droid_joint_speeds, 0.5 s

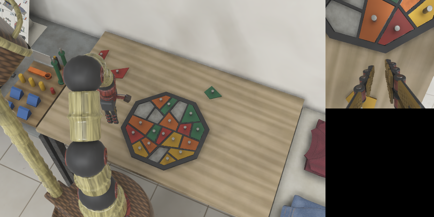R joints -38 4 40 107 -2 29 -81, 382 268 69, 1 -1 -100, -87 -50 0, 25. Torso joints 266. Base. Camera -194 -435 1550, 42 32 -85, 59 -81 -1

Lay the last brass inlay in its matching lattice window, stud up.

[-0.38, 0.32, -0.10, -0.38, 0.00, 0.16, 0.37, 0.81, 0.000, 0.000, 0.000, 0.000]
